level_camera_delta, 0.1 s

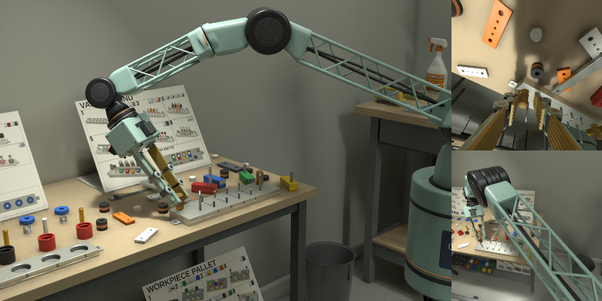R -146 559 1471, 57 78 -25, 38 2 92, 35. Base. Camera 621, -1 28 96, 100 2 0

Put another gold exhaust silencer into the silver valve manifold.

R504500500503455508498
